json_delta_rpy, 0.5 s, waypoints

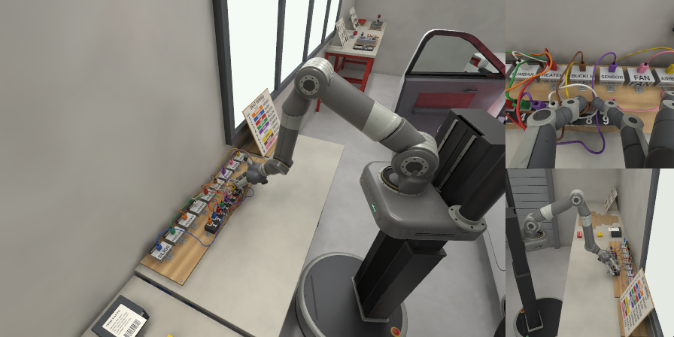R 645 -269 94, 71 -29 -64, -40 -92 -3, 8, tips 0 -18 176, 30 124 158, 0 14 178, -30 125 157. Base. Camera 528 639 951, 4 -76 -65, -100 -4 -1

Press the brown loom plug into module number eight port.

{"arm": {"position": {"x": 1.7, "y": -1.9, "z": -18.6}, "thumb": {"thumb_x": 0.0, "thumb_y": 1.7, "thumb_z": 0.0}, "index": {"index_x": 0.0, "index_y": 0.3, "index_z": -0.3}, "middle": {"middle_x": 0.0, "middle_y": 1.4, "middle_z": 0.3}, "ring": {"ring_x": 0.0, "ring_y": 0.0, "ring_z": 1.0}}}
